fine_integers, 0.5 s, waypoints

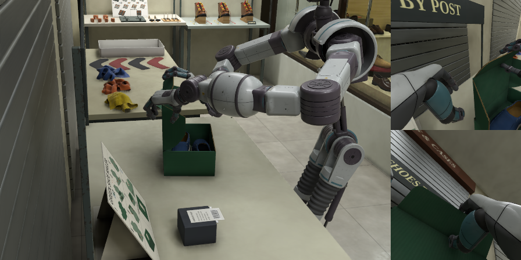R 692 -40 350, 100 -2 -7, 7 -1 100, 43, tips 22 29 152, 30 92 154, 6 92 153. L 705 212 299, 5 -47 -88, -93 31 -21, 52, tips 22 -22 153, 30 -94 155, 6 -94 154. Base. Camera 693 1938 945, -6 -92 -38, -100 5 3
69240,-4019,34952,12765,12472,11636,4295,2215,2864,15179,3014,9160,15378,593,9239,15344,70509,21249,29853,16028,-23413,6274,5206,2181,-2173,15318,2990,-9391,15470,606,-9446,15428,0,0,0

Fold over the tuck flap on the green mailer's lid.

66056,-3948,31170,12397,12145,11881,4888,2086,2229,15355,3018,9254,15485,593,9239,15444,70552,21257,29881,16026,-23413,6284,5198,2160,-2240,15314,2987,-9395,15468,609,-9390,15420,0,5,0
